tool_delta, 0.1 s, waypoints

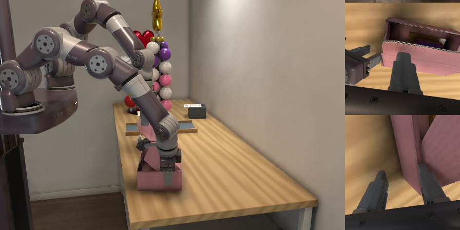R -21 498 1080, 0 90 43, -1 -43 90, 50. L -103 327 1161, 0 100 0, -2 0 100, 0. Base. Camera 572, 0 25 97, 100 1 0

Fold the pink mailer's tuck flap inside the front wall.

R500498508502500501499 L518500537501500500500 B500499500
